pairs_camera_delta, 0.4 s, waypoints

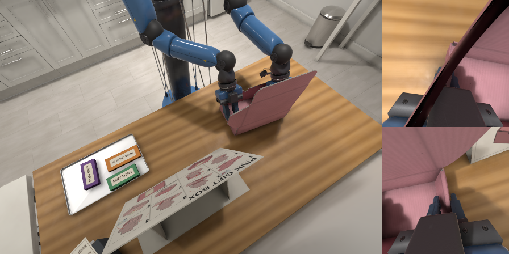R 171 -48 741, 22 83 52, -94 32 -11, 27. L 392 -97 790, 22 80 55, -94 33 -11, 13. Base. Camera 692, -6 -48 -87

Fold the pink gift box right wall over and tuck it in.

R: position x=+2 y=+5 z=+2 rotation rx=+0.3 ry=-0.2 rz=+0.0 grip=-1 | L: position x=-1 y=+2 z=+6 rotation rx=-0.1 ry=-0.1 rz=+0.4 grip=-9 | base forward=+0 left=+0 turn_left=+0.0
